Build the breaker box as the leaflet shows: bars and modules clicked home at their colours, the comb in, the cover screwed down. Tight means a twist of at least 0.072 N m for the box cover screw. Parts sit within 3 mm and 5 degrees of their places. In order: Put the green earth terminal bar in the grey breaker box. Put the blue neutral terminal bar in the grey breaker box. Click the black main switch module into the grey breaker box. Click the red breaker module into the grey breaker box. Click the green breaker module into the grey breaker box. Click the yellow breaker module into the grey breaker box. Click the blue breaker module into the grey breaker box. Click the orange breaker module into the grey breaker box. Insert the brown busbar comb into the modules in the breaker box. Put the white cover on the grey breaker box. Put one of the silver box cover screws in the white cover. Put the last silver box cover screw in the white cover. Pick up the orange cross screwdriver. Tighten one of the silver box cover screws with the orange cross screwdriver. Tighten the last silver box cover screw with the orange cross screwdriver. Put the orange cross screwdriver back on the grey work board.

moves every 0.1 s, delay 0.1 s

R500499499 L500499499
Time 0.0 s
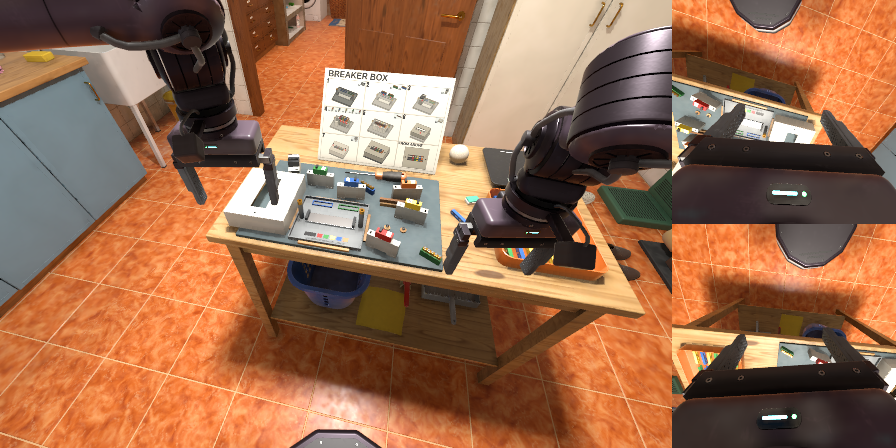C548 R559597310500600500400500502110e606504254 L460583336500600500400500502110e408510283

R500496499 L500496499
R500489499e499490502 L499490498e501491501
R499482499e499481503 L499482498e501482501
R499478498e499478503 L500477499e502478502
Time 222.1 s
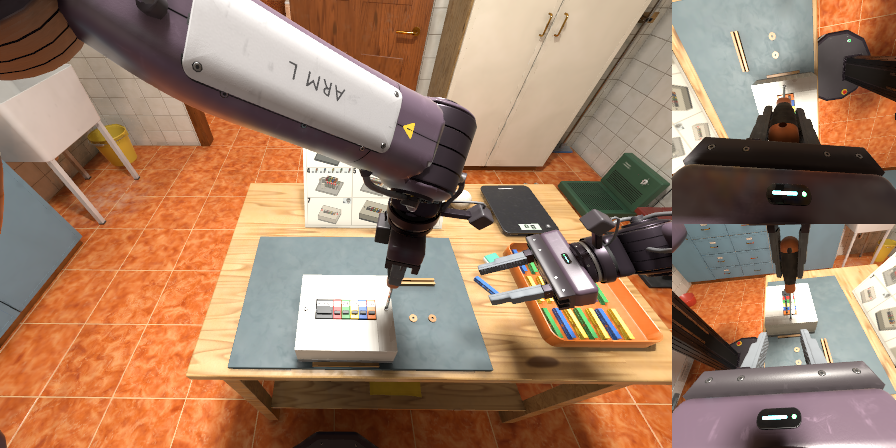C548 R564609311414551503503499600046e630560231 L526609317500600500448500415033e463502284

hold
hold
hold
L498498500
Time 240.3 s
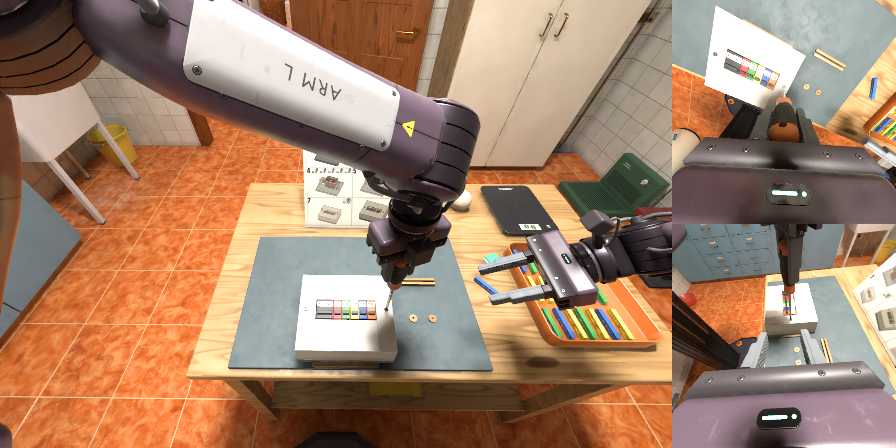C548 R564610310414551503503499600046e630560231 L527609316500600500599500512033e462504286

L497502498501554500500e506496493
L497502499501554500500e504501498
L498502500500555500500e503503501
L498502500500555500500e504502502
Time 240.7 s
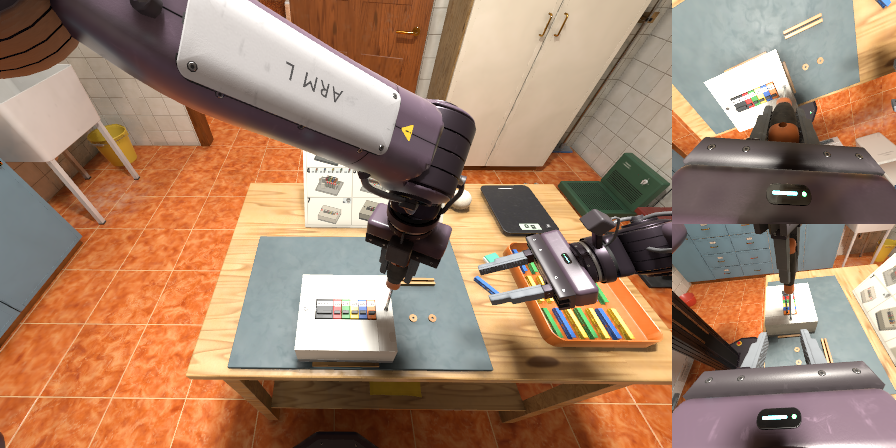C548 R564609311414551503503499600046e630560231 L526609316500600500576500435033e463502284

L498502500500554500500e503503503
L498502499501554500500e503503502
L498502499501554500500e503503502
L498502500501554500500e503503502
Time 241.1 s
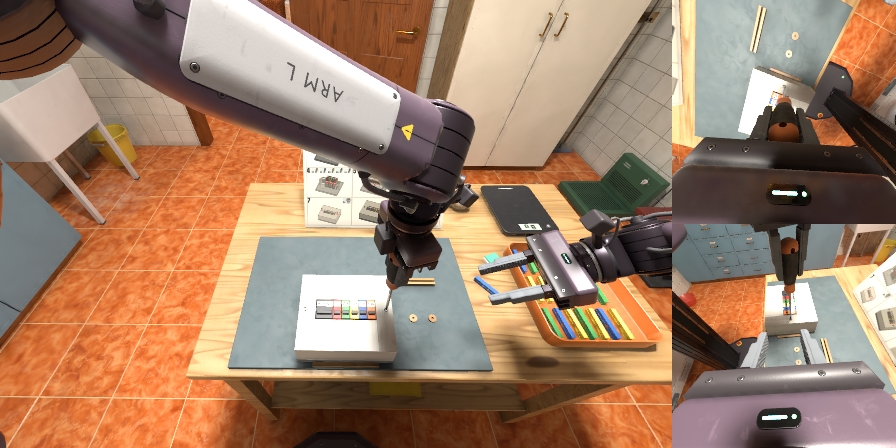C548 R564609311414551503503499600046e630560231 L526609316500600500495500400033e463502284

L499502500500554500500e503503502
L499502500500551500500e504502500
L499502499501532500500
L498502499501511500500
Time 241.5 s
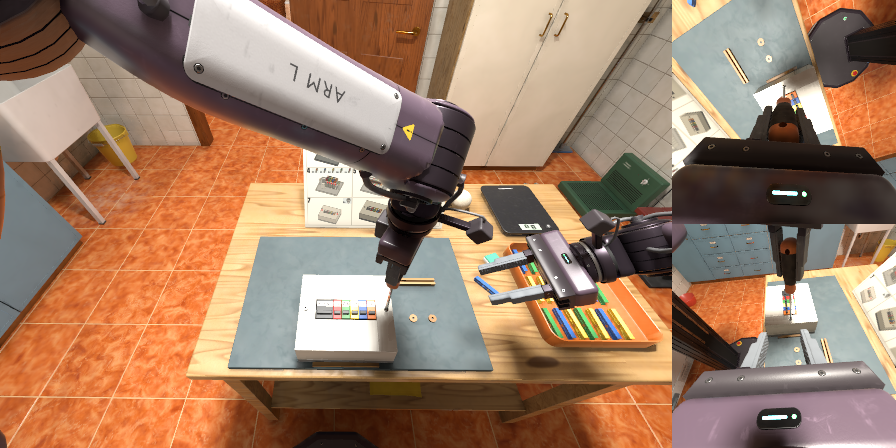C548 R564609310414551503503499600046e630560231 L526609316500600500441500419033e463502283

hold
hold
L499497499
L499494499500496500500
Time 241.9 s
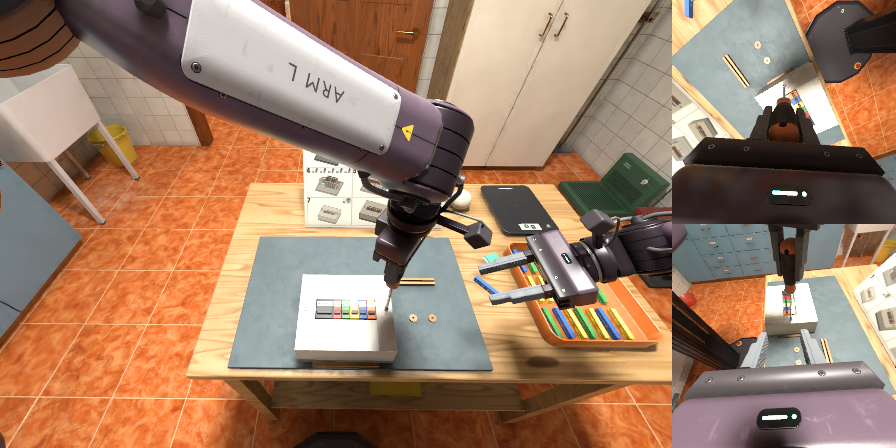C548 R564609310414551503503499600046e630560231 L526609316500600500440500420033e463502283

L498494499500476500500
L498497499500455500500
L498498499500445500500
L498499498500444500500
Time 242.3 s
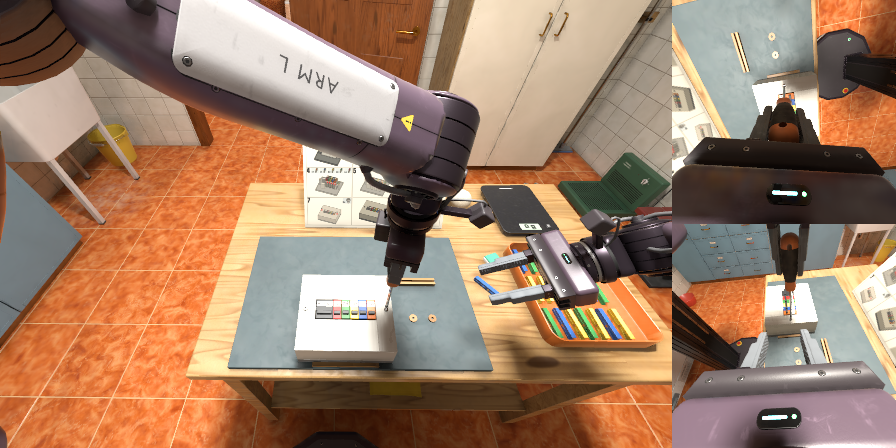C548 R563609310414551503503499600046e630560231 L526607316500600500493500400033e460505287

L499500498500444500500
L499500498500443501500
L499499498500443501500
L499499498500444500500
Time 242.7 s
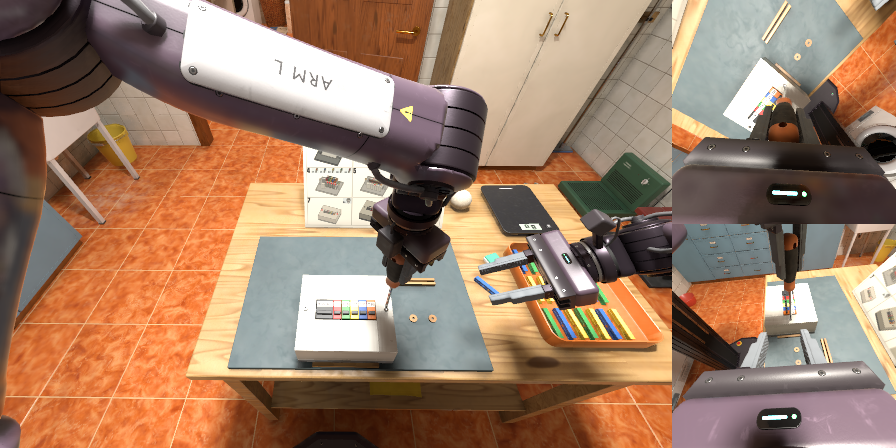C548 R564609310414551503503499600046e630560231 L526607316500600500579500439033e457511294

L499499498500444500500
L499499498500443500500e499514510
L499500498500443500500
L499500498500444500500e502507504
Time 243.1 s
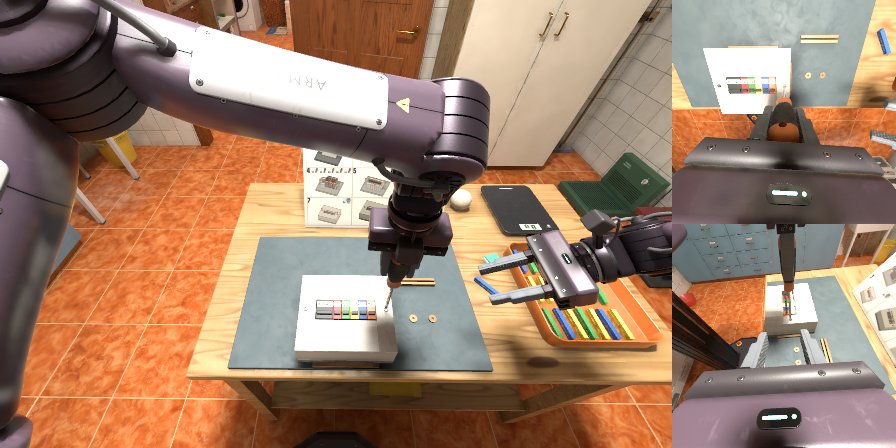C548 R564610310414551503503499600046e630560231 L526608316500600500598500521033e455518299

L500499499500444500500e503503501
L500499499500444500500e504501500
L500499499500443500500e504499498
L499499499500443500500e504501500
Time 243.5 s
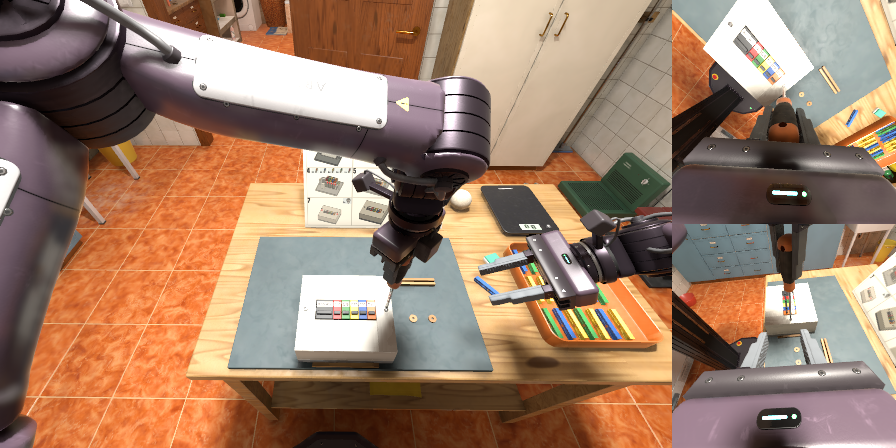C548 R564609310414551503503499600046e630560231 L527607316500600500557500582033e455518299

L499499499500443500500e503501500
L499499499500443500500e503502501
L499499499500443500500e503502501
L499499499500443500500e503499499
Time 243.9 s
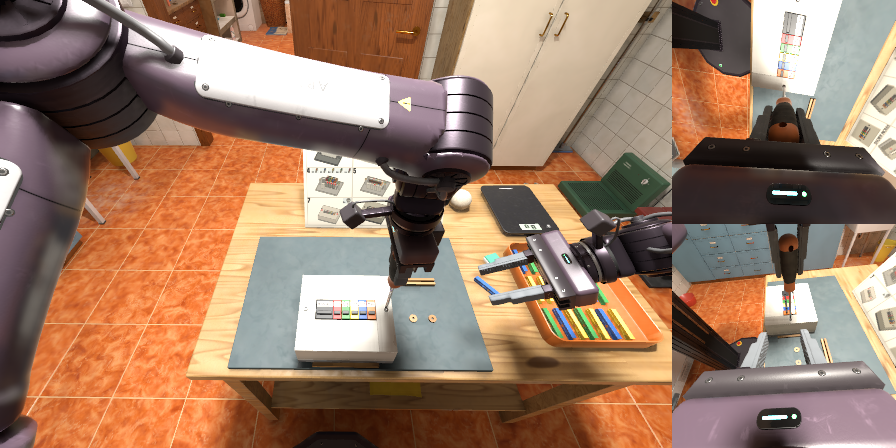C548 R564610310414551503503499600046e630560231 L527608316500600500463500593033e456519299

L499500499499444500500e502503501
L499500499500447500500
L498499500500467500500
hold
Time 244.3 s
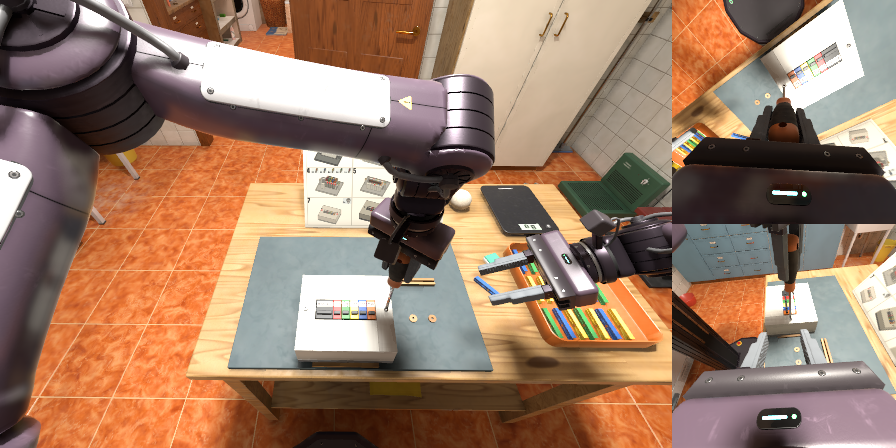C548 R564610310414551503503500600046e630560231 L527608316500600500416500555033e455521300

hold
L499499498500500500500
hold
hold
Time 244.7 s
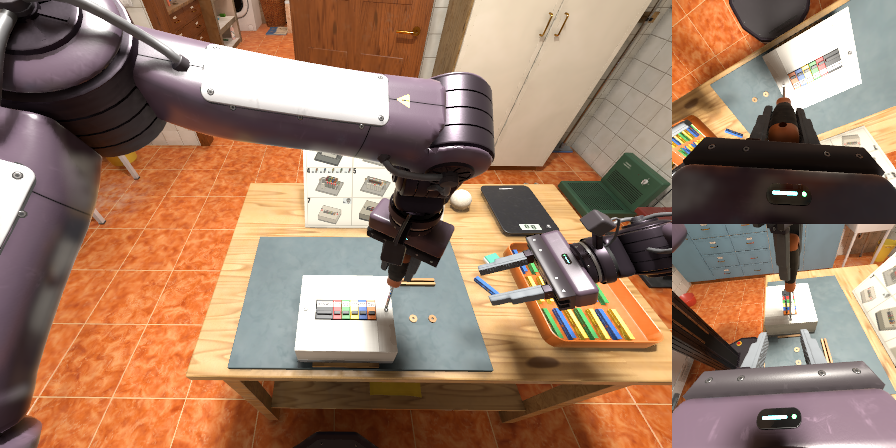C548 R564610310414551503503499600046e630560231 L527607316500600500416500555033e455521300

hold
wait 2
L500504499
L500508499501502499500
L500505499501514499500e504498498
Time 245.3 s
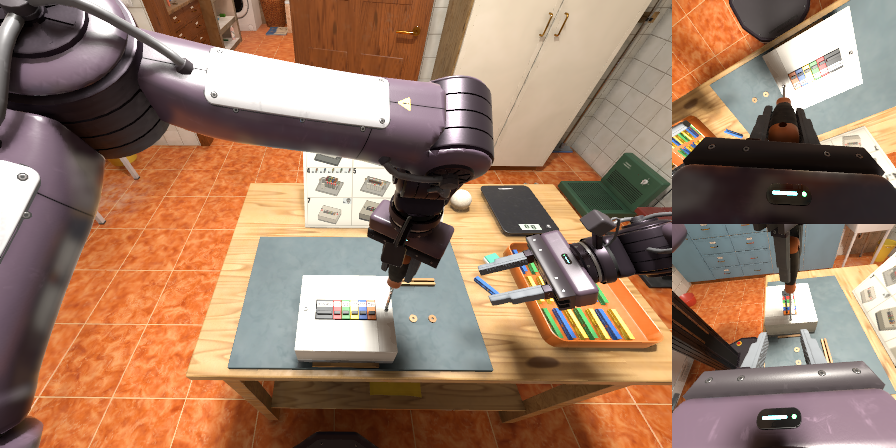C548 R564610310414551503503499600046e630560231 L527609316500600500417500556033e455522301

L500502499500528500500e506493495
L500502498500541500500
L500502497500550500500e505489492
L499502497500554499500
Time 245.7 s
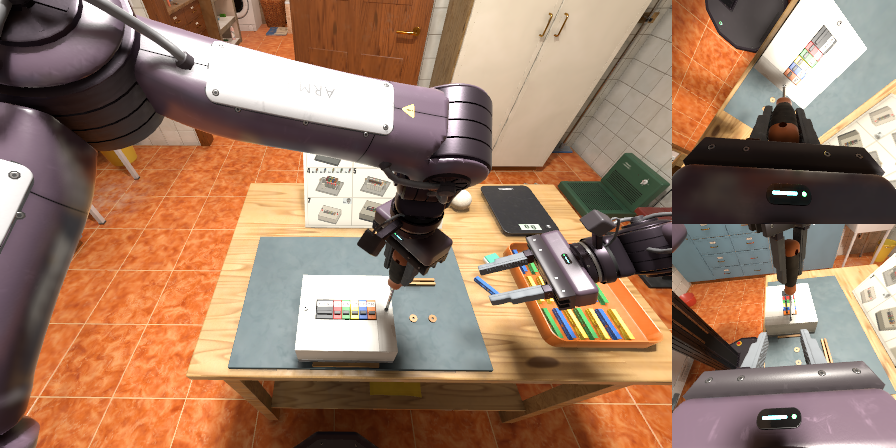C548 R564610310414551503503499600046e630560231 L527609316499600500461500592033e457517298

L498502497500555499500e504487491
L498502497500554499500
L498502497500554500500
L498502497500555500500e508487487
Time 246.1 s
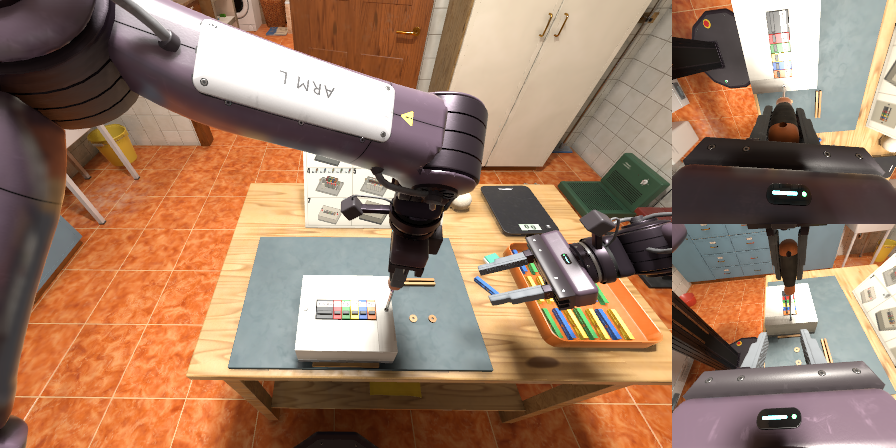C548 R564610310414551503503499600046e630560231 L527609316500600500550500587033e458511294

L498502497500555500500
L497502497500554500500
L497502498500554500500
L497502498500555500500e511489486
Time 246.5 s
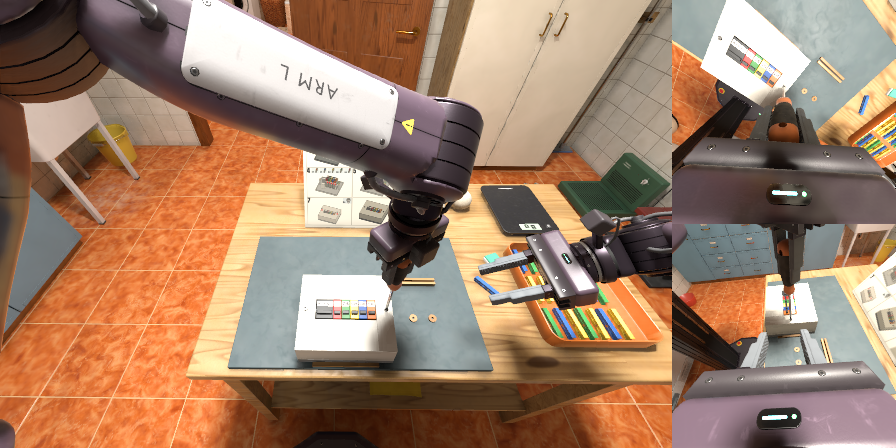C548 R564609310414551503503499600046e630560231 L527609316501600500597499523033e460505288

L497502498500555501500
L497502498500554501500e508496493
L497502499500554501500e504501500
L497502500500554500500e503502501
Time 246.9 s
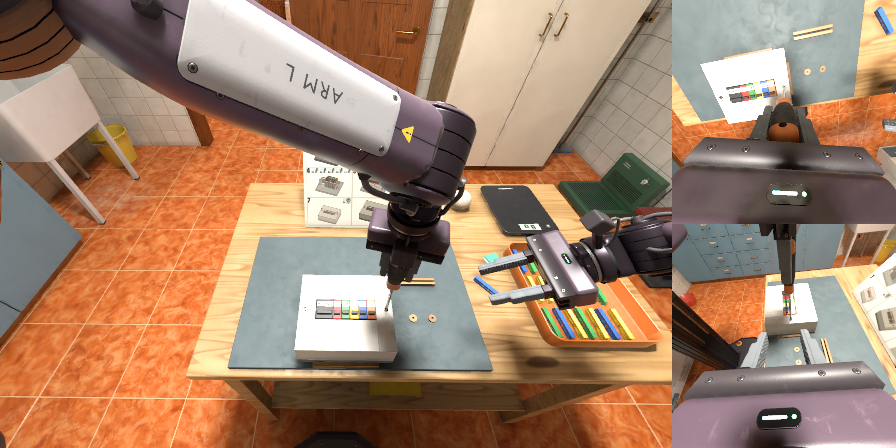C548 R563610311414551503503499600046e630560231 L526609316500600500583500444033e462502284

L496502500500554500500e503501500
L497502500500554500500e503503501
L498502500500554501500e504503502
L498502500501554501500e504503502
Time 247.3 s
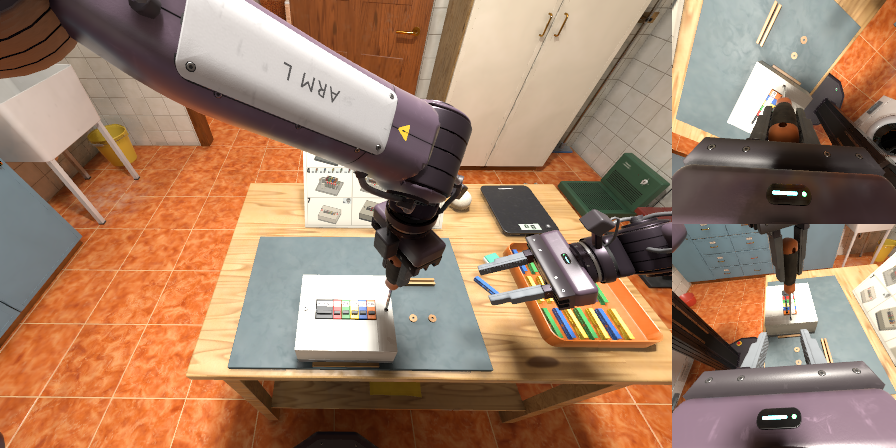C548 R564609310414551503503499600046e630560231 L526609316500600500526499403033e463502284

L498502500501554500500e503503502
L498502500500554500500e503503502
L499502501500551500500e504504502
L499502500501532500500
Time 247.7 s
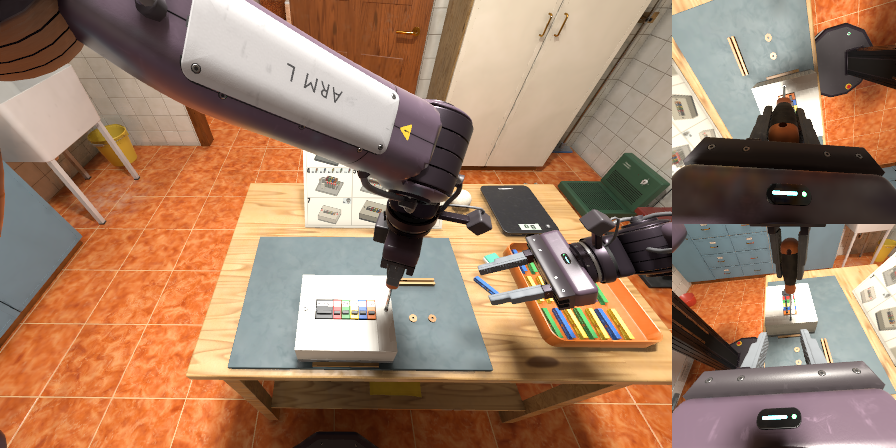C548 R564609311414551503503499600046e630560231 L526609317500600499448499414033e463503284

L498502499501511500500
hold
hold
L498497500
L498494500500496500500
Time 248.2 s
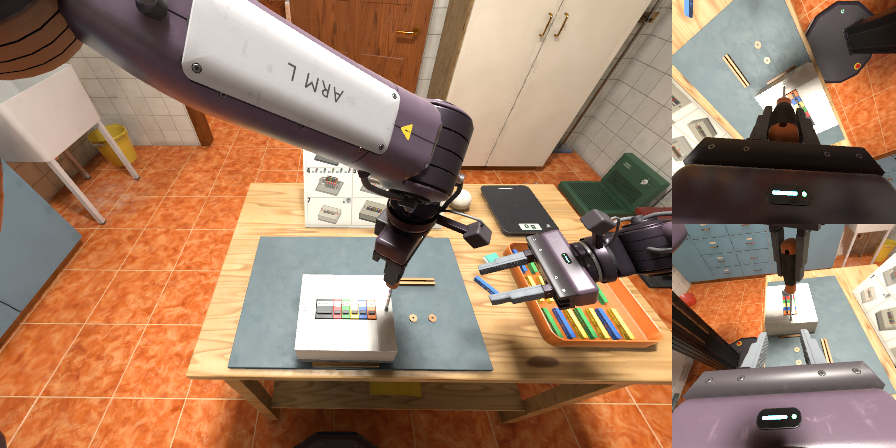C548 R564609311414551503503499600046e630560231 L526609317500600500440500420033e463502284

L498493499500476501500
L498496497501454501500
L498499497501445500500
L498500498500444500500
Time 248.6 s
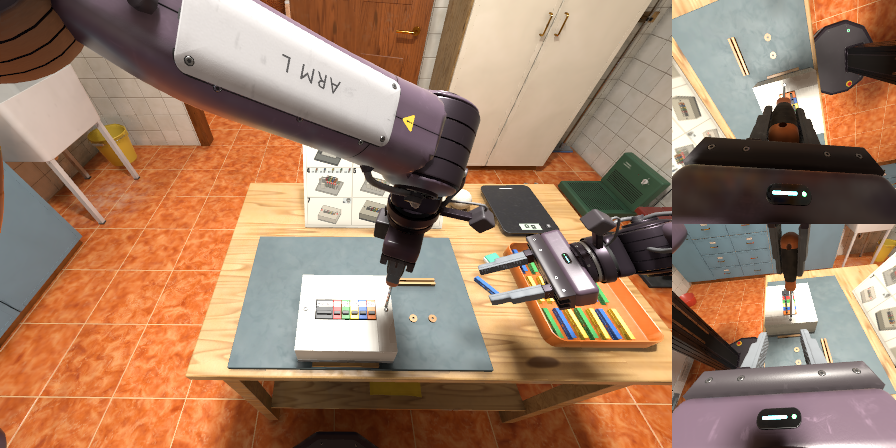C548 R563609310414551503503499600046e630560231 L526607316500600500494500400033e460505288

L498499498500443500500
L499499498500443500500
L499499497500444500500
L499500497500444500500
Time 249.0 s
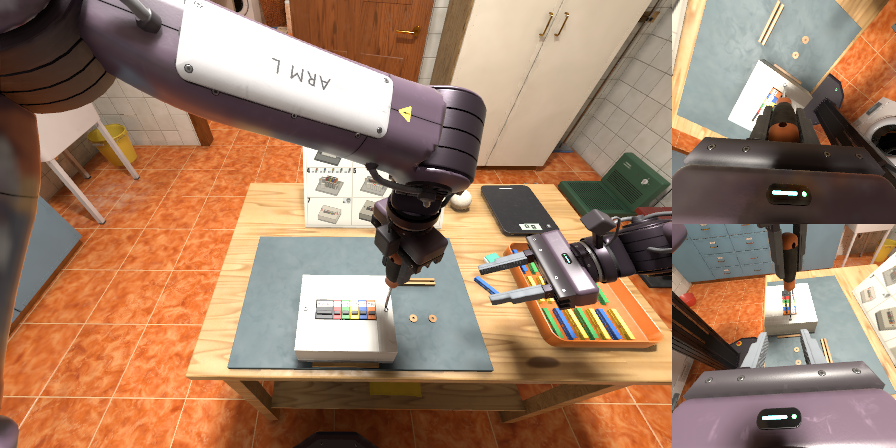C548 R564609310414551503503499600046e630560231 L526607316500600500572500431033e457511294

L499500498500443500500
L500499498500443500500
L500499498500444500500e502511507
L500499498500444500500e503504502
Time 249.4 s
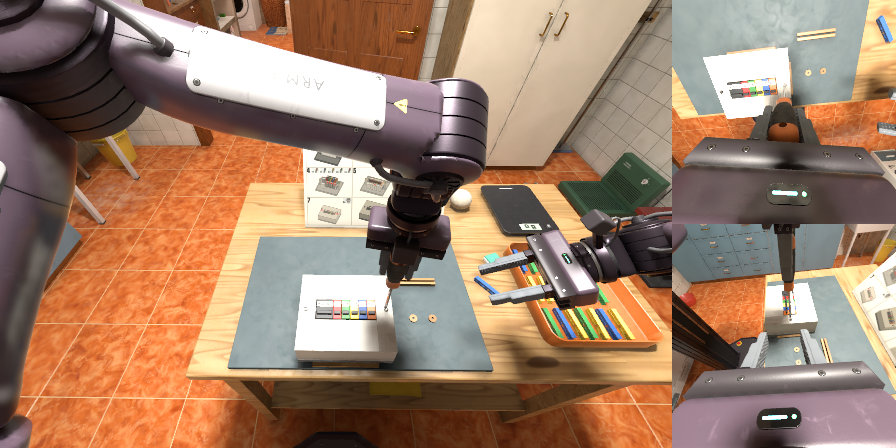C548 R564609310414551503503499600046e630560231 L526608315500600500599500510033e455518299

L501499498500443500500e504501500
L501499498500443500500e504503501
L500499499500443500500e504501500
L500500500500443500500e504500499
